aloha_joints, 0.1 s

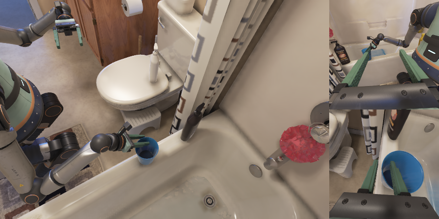R joints -6 32 16 119 -150 66 0, 479 -402 160, 76 -6 -64, 1 -99 10, 30. L joints 31 31 -15 107 -58 81 -52, 370 65 378, -22 -97 -7, -98 22 2, 80. Torso joints 40. Camera 273 -712 998, 37 40 -84, 84 -54 12
[0.546, 0.544, -0.257, 1.867, -1.007, 1.420, -0.905, 1.00, -0.113, 0.553, 0.277, 2.072, -2.616, 1.158, -0.009, 0.38, 0.040]

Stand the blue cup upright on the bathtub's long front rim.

[0.546, 0.544, -0.257, 1.867, -1.007, 1.420, -0.905, 1.00, -0.113, 0.553, 0.278, 2.072, -2.613, 1.159, -0.008, 0.75, 0.040]
